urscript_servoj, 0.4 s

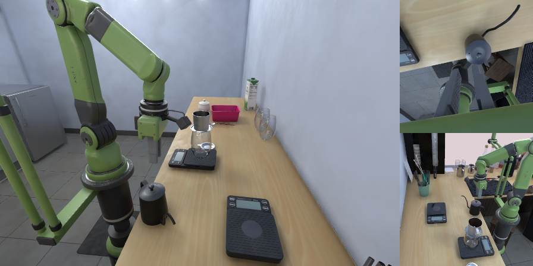R joints 21 -5 128 -22 72 -41, 205 -86 170, -9 0 -100, 3 -100 0, 23. Camera 366 -510 459, -8 90 -43, 100 9 0
servoj([0.3606, -0.0798, 2.2368, -0.3863, 1.2520, -0.7192])
rq_move(199)

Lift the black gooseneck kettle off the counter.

servoj([0.5018, -0.0517, 2.2308, -0.3408, 1.2336, -0.3438])
rq_move(31)
